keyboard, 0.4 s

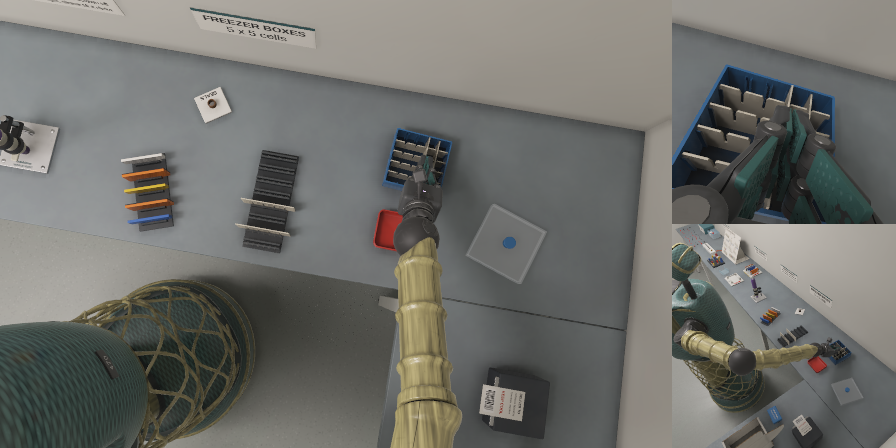R 207 1034 262, 20 62 76, 97 0 -26, 1. Camera 1907, 1 99 13, 100 -1 0

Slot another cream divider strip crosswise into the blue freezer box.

> f6 x1
